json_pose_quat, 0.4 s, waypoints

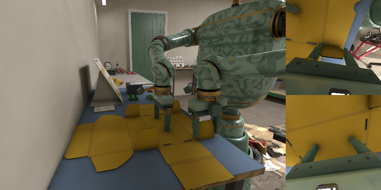R 497 42 15, 0 0 -100, -19 -98 0, 103. L 418 195 27, -8 1 -100, -98 20 8, 66. Base. Camera 793 490 278, -41 -87 -27, -90 43 -1
{"right": {"position": [0.497, 0.042, 0.015], "rotation": [0.001, 0.995, -0.097, 0.000], "gripper": 0.103}, "left": {"position": [0.418, 0.195, 0.027], "rotation": [0.027, 0.632, -0.774, -0.027], "gripper": 0.066}, "base": [0.000, 0.000, 0.000]}

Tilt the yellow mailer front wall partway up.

{"right": {"position": [0.498, 0.041, 0.004], "rotation": [0.009, 0.995, -0.098, -0.001]}, "left": {"position": [0.428, 0.194, 0.034], "rotation": [0.112, 0.623, -0.763, -0.130], "gripper": 0.062}}
